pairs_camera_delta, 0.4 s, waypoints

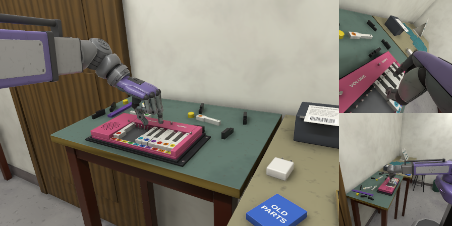R -46 19 738, 19 94 28, 93 -9 -35, 13, tips 15 25 122, 15 70 123, 7 36 86, -9 32 78, -18 32 70. Base. Camera 1214, -7 -93 -37

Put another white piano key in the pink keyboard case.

position x=+81 y=-35 z=+53 rotation rx=-1.3 ry=-30.6 rz=-12.0 grip=-1 thumb thumb_x=+0 thumb_y=+0 thumb_z=+0 index index_x=+0 index_y=-1 index_z=+0 middle middle_x=+0 middle_y=+0 middle_z=+0 ring ring_x=+0 ring_y=+0 ring_z=-1 little little_x=+0 little_y=+0 little_z=+1
